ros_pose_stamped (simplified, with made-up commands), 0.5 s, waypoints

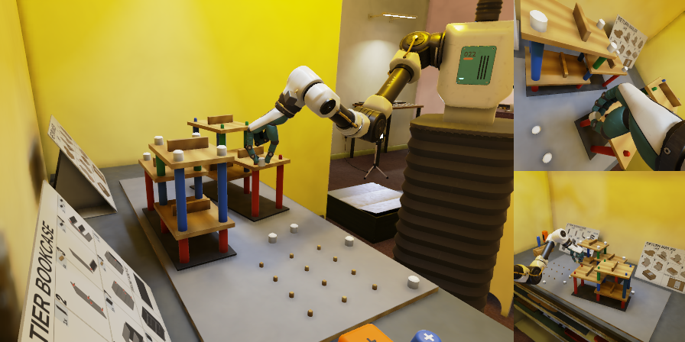R 574 -418 210, 0 0 -100, 37 -93 0, 13, tips 15 31 124, 24 59 125, 7 59 125, -10 43 56, -22 42 51. Base. Camera 1311 93 450, -78 -55 -30, -58 81 1
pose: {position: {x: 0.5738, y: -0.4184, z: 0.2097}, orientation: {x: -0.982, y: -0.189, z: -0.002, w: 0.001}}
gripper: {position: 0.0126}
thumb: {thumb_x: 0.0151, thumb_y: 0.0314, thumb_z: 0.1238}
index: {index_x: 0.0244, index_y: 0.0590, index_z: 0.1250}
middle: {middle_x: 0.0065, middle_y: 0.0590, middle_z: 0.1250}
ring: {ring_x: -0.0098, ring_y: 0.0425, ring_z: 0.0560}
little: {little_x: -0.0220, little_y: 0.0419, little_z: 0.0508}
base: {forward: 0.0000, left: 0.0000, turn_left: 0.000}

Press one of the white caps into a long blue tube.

pose: {position: {x: 0.4909, y: -0.5691, z: 0.2935}, orientation: {x: -0.997, y: -0.081, z: 0.001, w: 0.000}}
gripper: {position: 0.0005}
thumb: {thumb_x: 0.0171, thumb_y: 0.0536, thumb_z: 0.1159}
index: {index_x: 0.0220, index_y: 0.0479, index_z: 0.1210}
middle: {middle_x: 0.0057, middle_y: 0.0479, middle_z: 0.1199}
ring: {ring_x: -0.0099, ring_y: 0.0420, ring_z: 0.0566}
little: {little_x: -0.0215, little_y: 0.0412, little_z: 0.0510}
